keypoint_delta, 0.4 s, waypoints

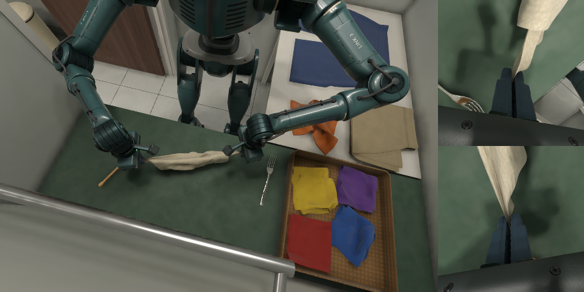R -239 672 200, 3 100 0, 10 0 -100, 3. L 119 676 231, -4 100 0, -25 -1 97, 2. Base. Camera 1530, 4 93 36, 100 -5 0

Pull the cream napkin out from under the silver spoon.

R510500500493501505494501496 L491501499506500495504500504 B500500500
